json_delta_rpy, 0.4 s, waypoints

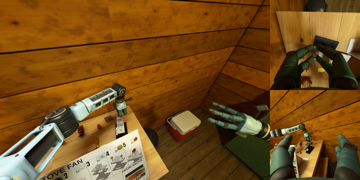R 437 -329 370, 60 80 -7, 73 -58 -37, 112, tips 19 -66 131, 19 66 131, -19 66 131, -19 -66 131. L 579 135 135, 0 0 -100, -86 -51 0, 6, tips 19 11 132, 19 -11 131, -19 -11 132, -19 10 131. Base. Camera 137 4 713, 78 5 -62, 7 -100 0

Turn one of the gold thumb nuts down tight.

{"right": {"position": {"x": 1.9, "y": -0.2, "z": -0.8}}, "left": {"position": {"x": 9.3, "y": 12.0, "z": 4.6}, "rotation": {"roll": -0.7, "pitch": -0.1, "yaw": 48.9}, "thumb": {"thumb_x": 0.0, "thumb_y": 0.2, "thumb_z": -0.1}, "index": {"index_x": 0.0, "index_y": -0.3, "index_z": 0.1}, "middle": {"middle_x": 0.0, "middle_y": -1.1, "middle_z": 0.4}, "ring": {"ring_x": 0.0, "ring_y": 0.9, "ring_z": -0.5}}, "base": {"forward": 0.1, "left": 0.1, "turn_left": 0.0}}
